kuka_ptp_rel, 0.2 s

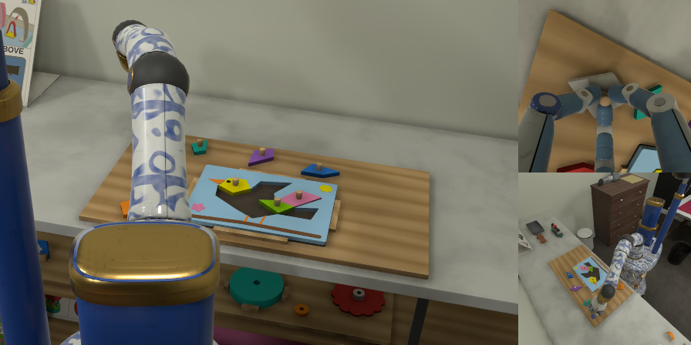R joints 1 48 15 59 -30 66 129, 703 7 848, 21 -24 -95, -36 -92 16, 10, tips 0 -12 146, 11 7 146, -12 7 146. Torso joints 385. Base. Camera -717 -37 1643, 84 -10 -53, -8 -99 6

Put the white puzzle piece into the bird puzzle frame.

PTP_REL {A1 2.36, A2 -3.71, A3 1.68, A4 4.06, A5 0.39, A6 -1.75, A7 -5.85}
GRIP(0.0)
